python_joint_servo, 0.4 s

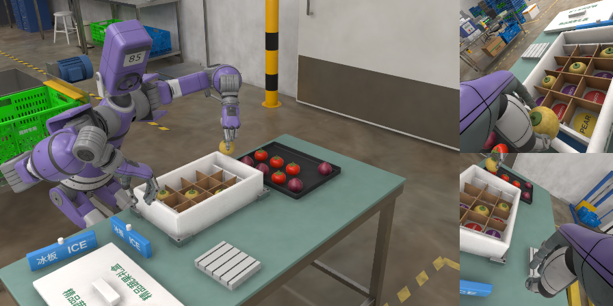R joints 144 79 -84 88 117 -87 -37, 479 -391 233, 0 0 -100, 62 78 0, 14, tips 15 32 124, 21 62 125, 4 62 125, -13 62 122. L joints 133 61 -83 117 103 -63 3, 473 127 162, -7 -5 -100, -57 82 0, 27, tips 15 -17 124, 15 -75 125, 6 -45 63, -10 -43 56. Torso joints 302. Base. Camera 1194 -1212 905, -42 79 -46, 89 45 -4
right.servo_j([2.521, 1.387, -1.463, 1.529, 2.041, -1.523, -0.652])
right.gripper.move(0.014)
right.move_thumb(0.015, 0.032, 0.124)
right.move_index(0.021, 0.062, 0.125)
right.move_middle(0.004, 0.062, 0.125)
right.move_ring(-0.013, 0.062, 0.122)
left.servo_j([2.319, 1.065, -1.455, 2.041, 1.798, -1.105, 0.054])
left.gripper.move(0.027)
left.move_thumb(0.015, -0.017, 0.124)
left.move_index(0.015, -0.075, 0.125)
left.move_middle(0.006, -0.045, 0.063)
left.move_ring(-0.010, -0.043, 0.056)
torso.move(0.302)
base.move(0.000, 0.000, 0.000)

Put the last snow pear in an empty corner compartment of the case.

right.servo_j([2.522, 1.387, -1.462, 1.529, 2.041, -1.524, -0.651])
left.servo_j([2.288, 1.012, -1.499, 2.200, 1.749, -1.020, 0.100])
left.gripper.move(0.012)
left.move_thumb(0.016, -0.028, 0.122)
left.move_index(0.016, -0.064, 0.123)
torso.move(0.301)
